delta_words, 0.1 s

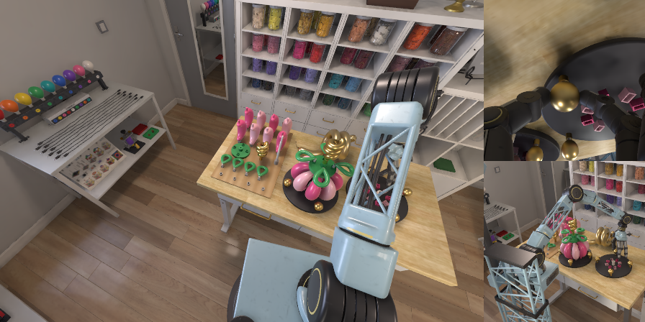R 675 782 544, -17 96 -20, 61 -6 -79, 34, tips 0 -30 176, 30 101 174, 0 28 178, -30 96 176. Base. Camera 849, 0 79 61, 100 0 0

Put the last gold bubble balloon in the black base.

R open 1t500500500i500500500m500500500r500502500 B500500500
